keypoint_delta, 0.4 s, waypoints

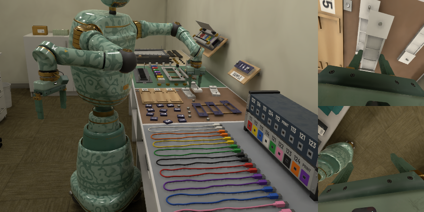R -385 398 1009, 0 100 0, -38 0 -92, 110. L 234 492 1729, 0 100 1, 99 0 13, 48. Base. Camera 557, 1 34 94, 100 -3 0

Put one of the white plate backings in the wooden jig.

R500500500 L411499462484501500501497502 B500500500
